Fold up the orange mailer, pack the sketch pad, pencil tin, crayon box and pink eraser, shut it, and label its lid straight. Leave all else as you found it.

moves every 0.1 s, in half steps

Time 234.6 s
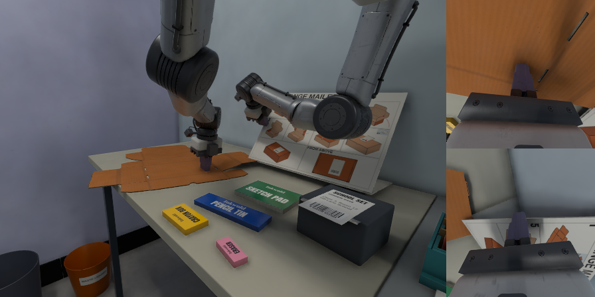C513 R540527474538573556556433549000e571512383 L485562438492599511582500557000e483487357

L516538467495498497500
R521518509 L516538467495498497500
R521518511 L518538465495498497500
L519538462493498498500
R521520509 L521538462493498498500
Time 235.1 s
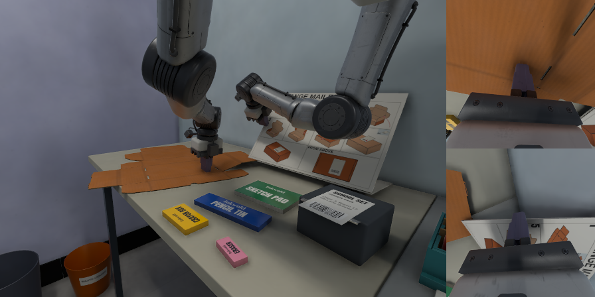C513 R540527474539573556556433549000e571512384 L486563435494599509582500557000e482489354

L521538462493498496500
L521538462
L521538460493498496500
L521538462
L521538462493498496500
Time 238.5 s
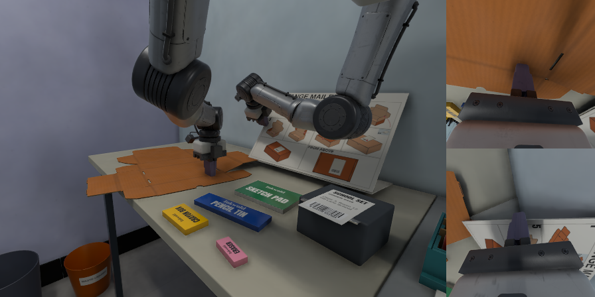C513 R540527474538573556556433549000e571512384 L490563426500600501581499559000e480494347

R532528513 L487538466
L487538466
R534528512 L485538467
L485538467
L485538467
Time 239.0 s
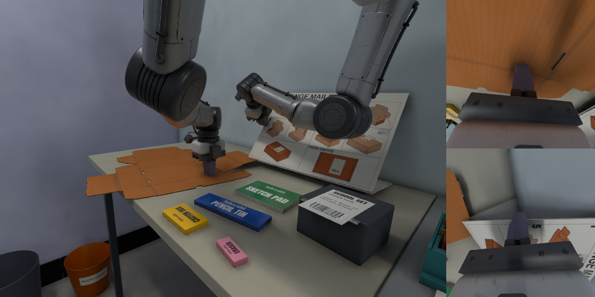C513 R540527474538574556556434549000e571512384 L489563425502600502581497559000e478495345

L485538465
L485538465
L483538465
hold
L483538467
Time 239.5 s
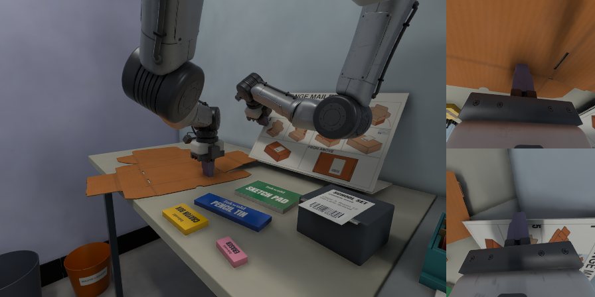C513 R540527474538574556556434549000e571512384 L488563424502600503580497559000e477495344

L483538465
hold
L485538465
L483538465
L483538465
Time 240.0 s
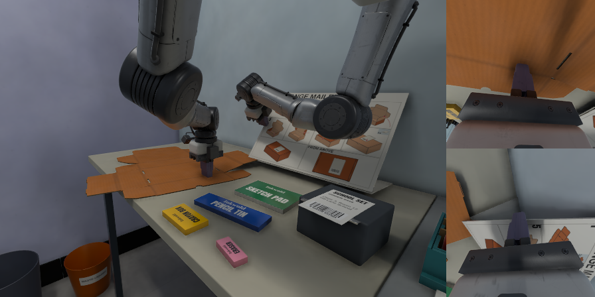C513 R540527474538574556556434549000e571512383 L487563424502600503580497559000e476495344

L483538465
L483538465
L485538465
L485538465
L484538463
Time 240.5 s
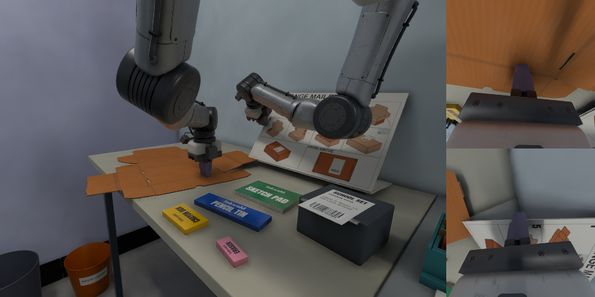C513 R540527474538574556556434549000e571512384 L486563423502600503580497559000e476496343

L483538465
L483538465
L483538465
L483538463
hold
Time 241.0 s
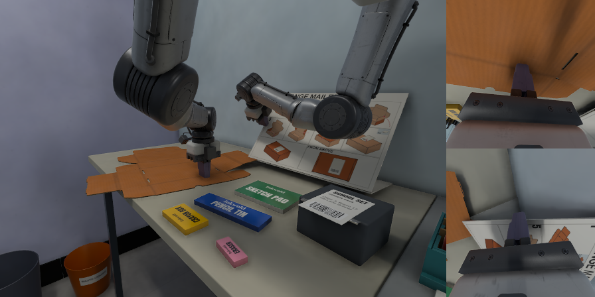C513 R540527474537574556556434549000e571512383 L485563422502600503580497559000e475496342

L483538463
hold
L483538463
hold
L483538463
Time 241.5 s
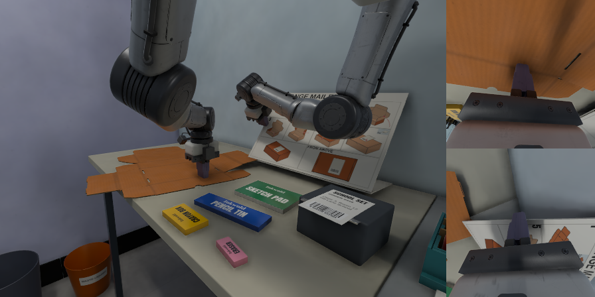C513 R540527474537574556556434549000e571512383 L484563421502600503580497559000e474496341

L483538463
L483538463
L483538463
L483538463
L483538463
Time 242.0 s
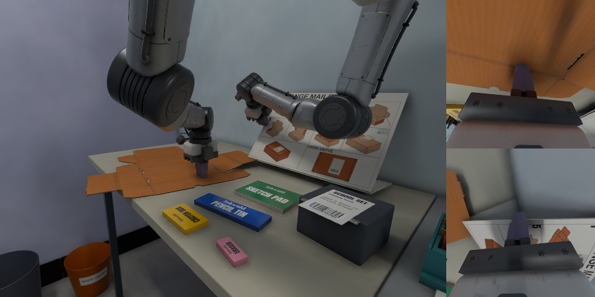C513 R540527474537574556556434549000e571512384 L483563421502600503580497559000e474496340

L483538463
L483538463
hold
hold
hold
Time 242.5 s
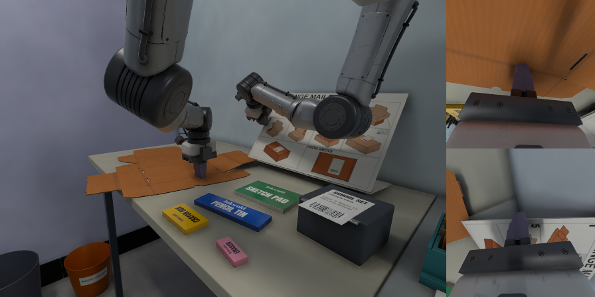C513 R540527474538574556556434549000e571512383 L482563420502600502580497559000e473497340

R507504496500500500510 L509502494500500500500
R507504496500500500505
hold
R506504500500500500500
hold
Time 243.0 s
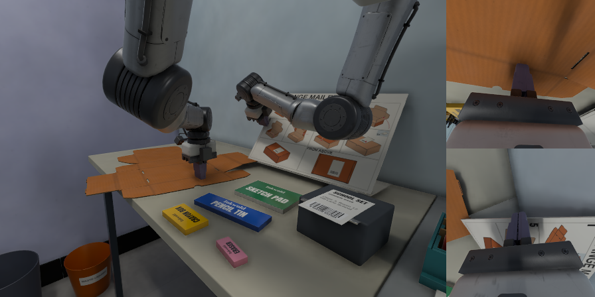C513 R540526473539573556556433549000e570512384 L483563419502600502580497560000e473497339

L506504500
R507506504
hold
hold
hold
hold
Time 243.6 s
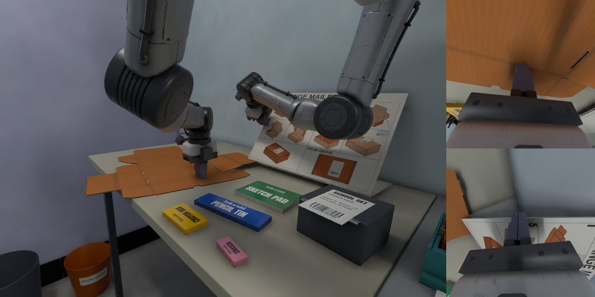C513 R540526473538573556556433549000e570512383 L483563419502600502580497559000e473497340

hold
hold
hold
hold
hold
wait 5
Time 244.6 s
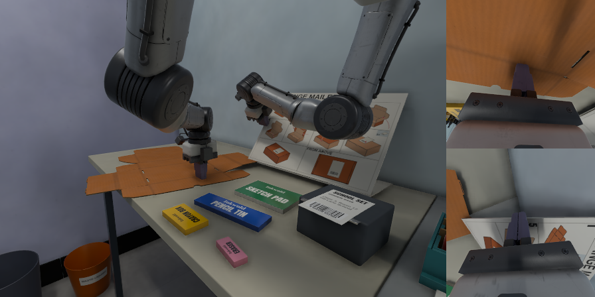C513 R540526473538573556556433549000e570512383 L483563419502600502580497559000e473497340

hold
hold
hold
hold
hold
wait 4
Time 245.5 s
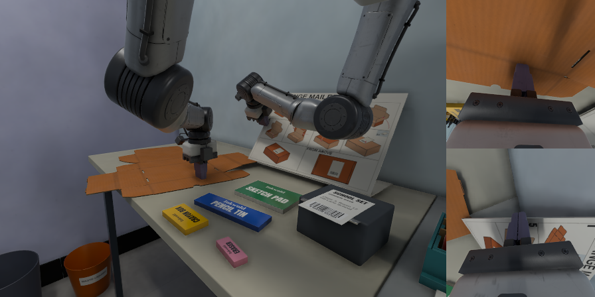C513 R540526473538573556556433549000e570512383 L483563419502600502580497559000e473497340

hold
hold
hold
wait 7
L508492525505502503500
L515480550508502506500
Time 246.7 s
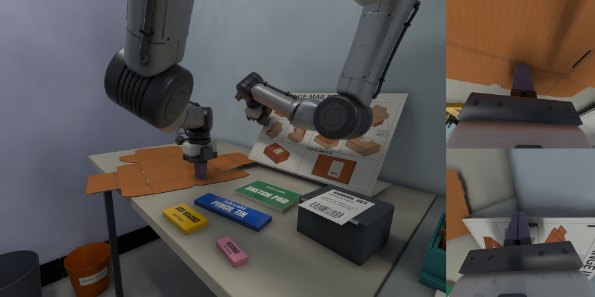C513 R540527473538573556556433549000e570512383 L483563420501600503581498559000e473496340

L521480575511502510500
L519492578511502512500
L518508572511504512500
L515520560511504510500
L513526534
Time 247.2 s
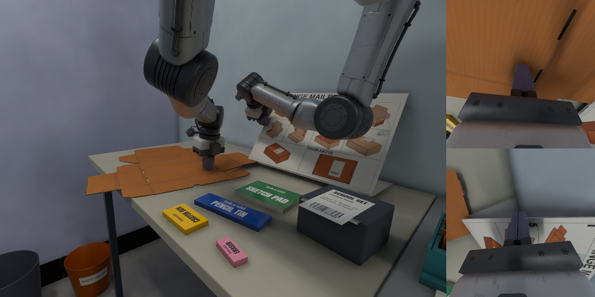C513 R541526473538573556556433549000e570512383 L487562438492599512582500557000e483488356

L508524508
L508530490
L505536478498498499500
L499538471495498497500
L496538466495498497500
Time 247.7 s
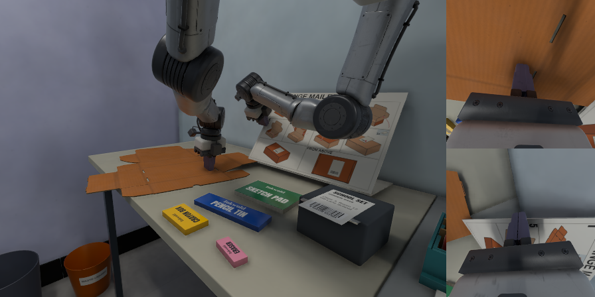C513 R540526473538573556556433549000e570512383 L488562439493599512583499556000e485487357

L493540465496498499500
L495540464496498499500
L496540466
L498540466494498501500
L498540466494498501500
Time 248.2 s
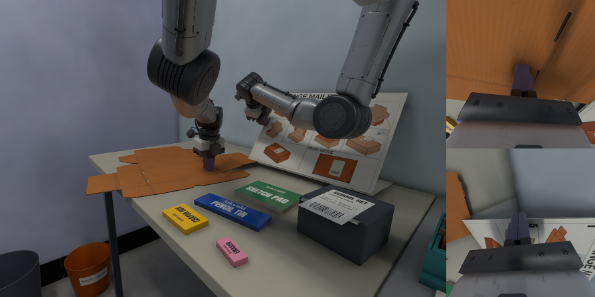C513 R540526473538574556556434549000e570512383 L487563437495599510582498557000e484489356

L498538466
L499538463496500499500
L499538465
L499538463494498500500
L499538463
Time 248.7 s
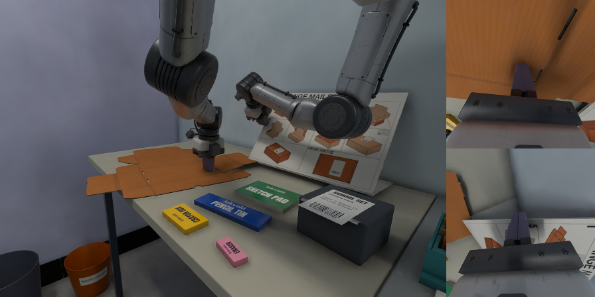C513 R540526473538574556556433549000e570512383 L487563435496600508582498557000e483490354

L501538463
L501538465496498501500
L501538465494498500500
L501538465
L501538465494500500500
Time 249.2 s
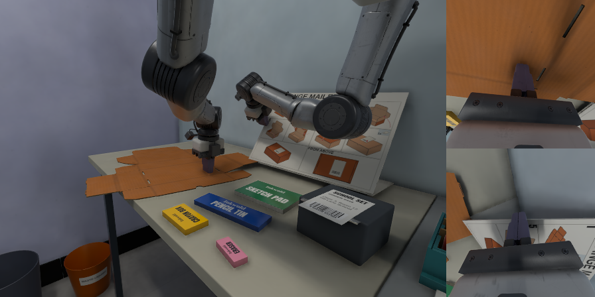C513 R540526473538574556556433549000e570512383 L487563433497600507581498558000e482491352

L501538465
L501538465496498499500
L501538465496498499500
L501538465494498500500
L501538465
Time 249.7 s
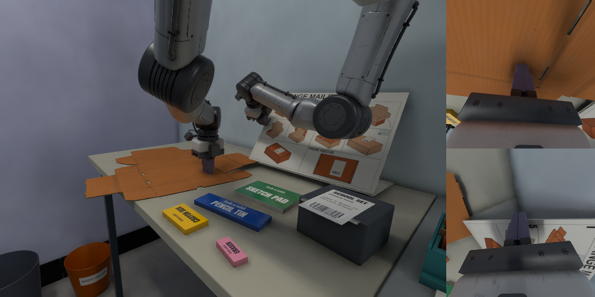C513 R540526473538574556556433549000e570512383 L488563431499600505581498558000e481492351

L501538465
L501538465496498499500
L503538464494498500500
L503538464
L503538464494500500500
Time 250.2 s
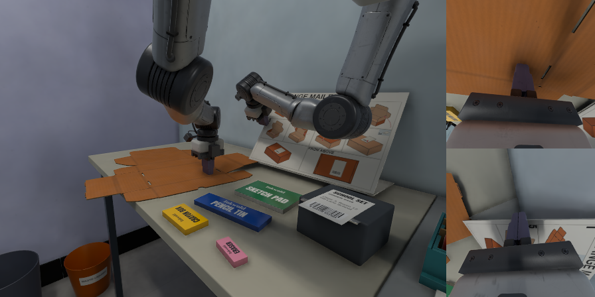C513 R540526473539574556556433549000e570512383 L488563429500600503581498559000e481493350

L503538462
L503538462
L503538464494498501500
L502538467
hold
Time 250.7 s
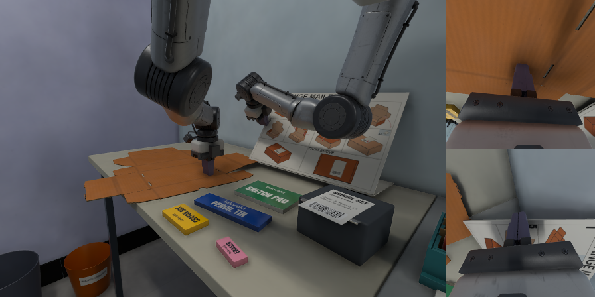C513 R540526473539574556556433549000e570512383 L488563428501600501580499560000e480493349

hold
L501538471498500500500
hold
hold
hold
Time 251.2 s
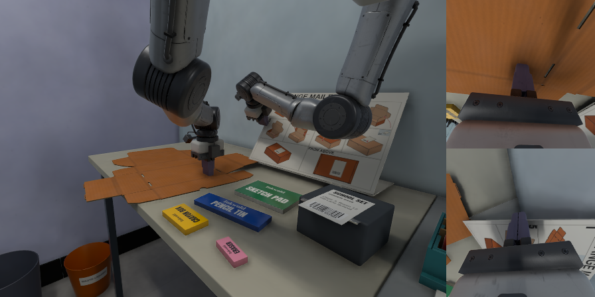C513 R540526474538573556556433549000e570512383 L488563427501600501580498560000e480494348

hold
hold
hold
hold
hold
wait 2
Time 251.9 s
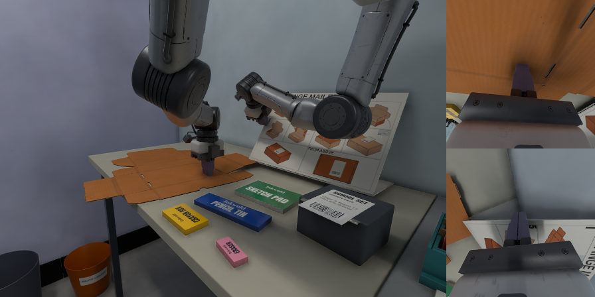C513 R540526474538573556556433549000e570512383 L488563427501600501580499560000e480494347

hold
hold
hold
hold
hold
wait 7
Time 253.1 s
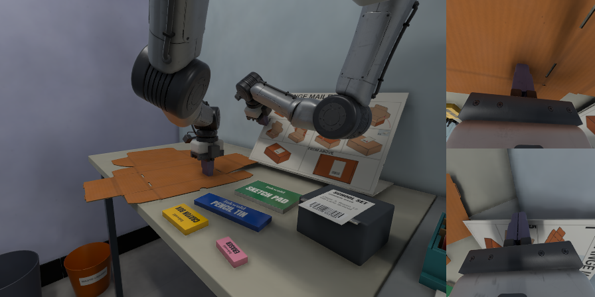C513 R540526474538573556556433549000e570512383 L488563426500600501580499560000e480494347

hold
L500538475
L495538472e493506489
L492538467
L487540464
L484540463
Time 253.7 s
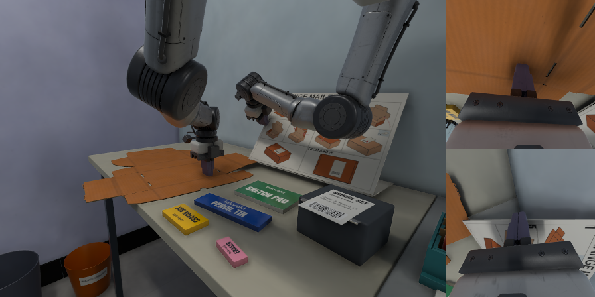C513 R540526474538573556556433549000e570512383 L488563426502600503580497560000e478494346

L482540459
L479540458
L477540456
L475540457
L474540455
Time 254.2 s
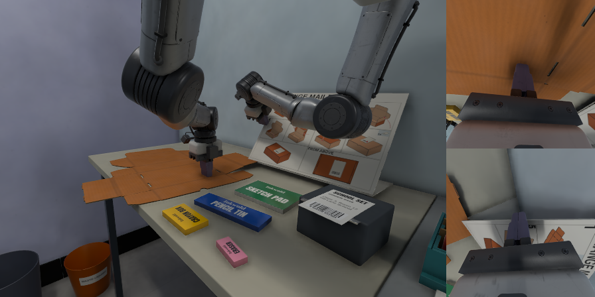C513 R540526473538574556556434549000e570512383 L487563424503600504580496559000e476495344

L472540455
L472540455
L472540455
L472540453
L470540454
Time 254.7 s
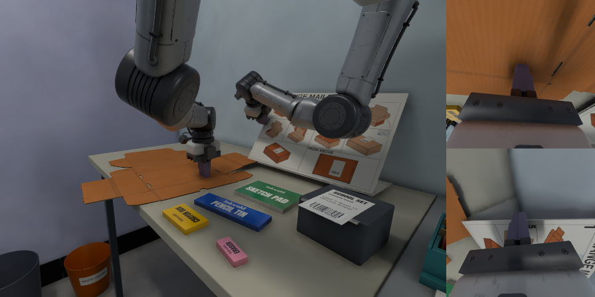C513 R540526473538574556556434549000e570512383 L485563423503600504580496559000e475496341

L470540454
L470540454
L472540453
L472540453
L472540453
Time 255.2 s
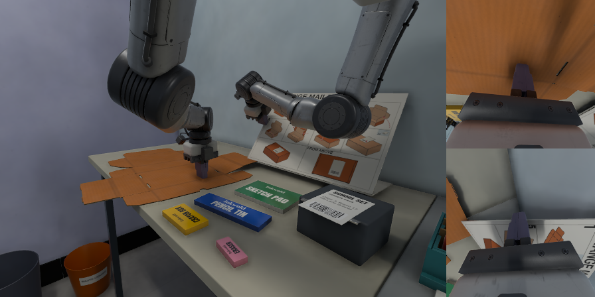C513 R540525473538574556556434549000e570512383 L483563421503600504580495560000e473497339

L472540453
L469540452
L469540452
L469540450
L469540450
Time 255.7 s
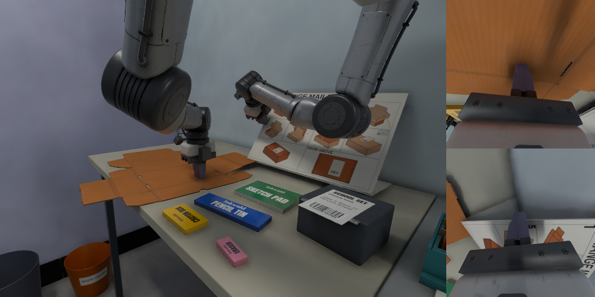C513 R539525473538574556557434549000e569512383 L482563419503600504580495560000e472497337

L469540450
L469540450
L469540450
L467540451
L466540449
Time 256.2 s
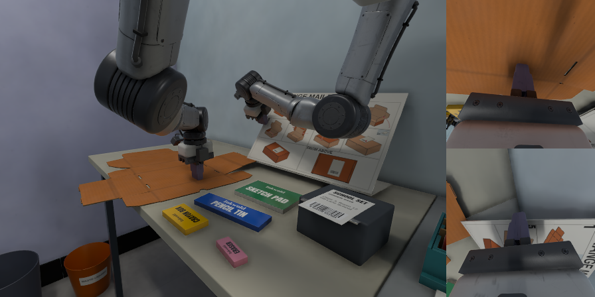C513 R539525473538574556557434549000e569512383 L480563417504600504580495560000e471498335

L466540449
L466540449
L467540451
L467540451
L466540449
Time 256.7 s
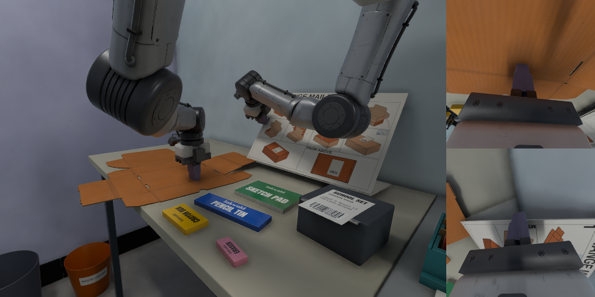C513 R539525473538574556557434549000e569511383 L478563415504600504580495560000e469498333

L466540449
L466540449
L466540449
L468540448
L468540448
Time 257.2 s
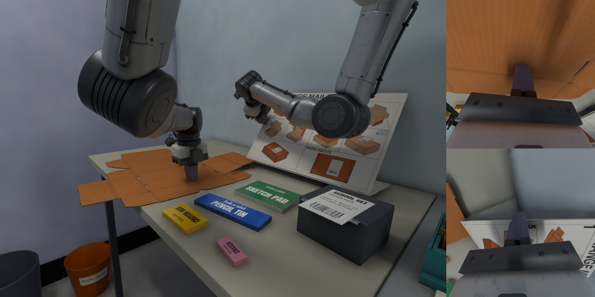C513 R539525473538574556557434549000e569511383 L476563413504600504580495560000e468499331

L468540448
L466540447
L466540447
L466540447
L468540448
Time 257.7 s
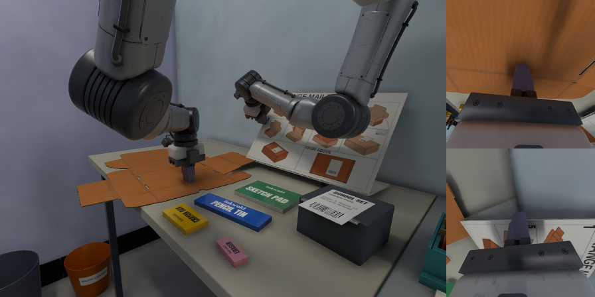C513 R539525473538574556557434549000e569511383 L474563411504600504580495560000e466499329

L468540448
L468540448
L468540448
L468540446
L468540446
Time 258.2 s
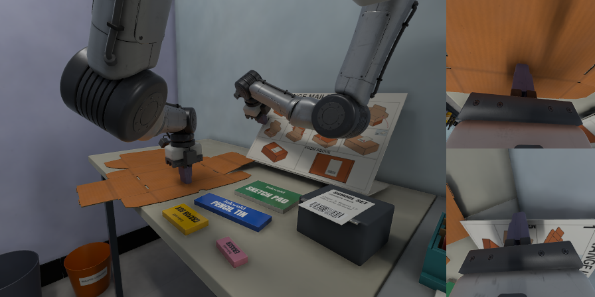C513 R539525473538574556557434549000e569511383 L472563409504600504580495560000e465499327

L468540446
L468540448
L468540448
L468540446
L468540446e484500479
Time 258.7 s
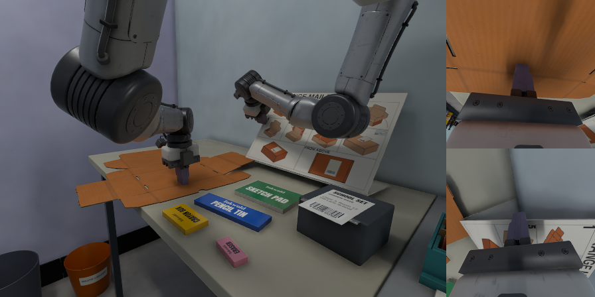C513 R539525473538574556557434549000e569511383 L471563407504600504580495560000e464500325

L468540446
L468540446
L470540446
L470540446
L470540446
